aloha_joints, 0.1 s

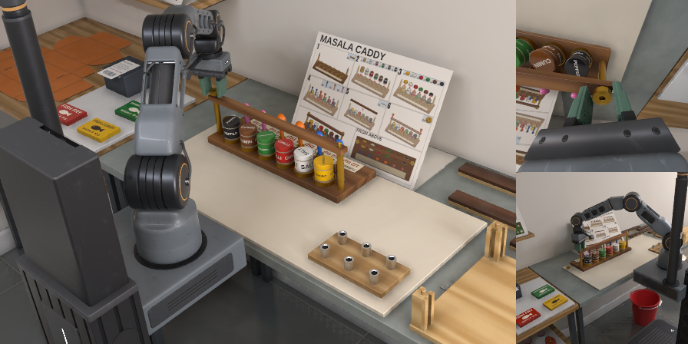R joints -36 41 74 0 65 -164, 505 328 168, 0 0 -100, -35 94 0, 34. Torso joints 504. Base. Camera -656 -1101 1096, 56 62 -55, 70 -71 -9
[-0.636, 0.707, 1.290, -0.003, 1.142, -2.861, 0.36, 0.504, 0.000, 0.000, 0.000]

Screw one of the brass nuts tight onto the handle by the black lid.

[-0.636, 0.708, 1.289, -0.003, 1.142, -2.858, 0.00, 0.504, 0.000, 0.000, 0.000]
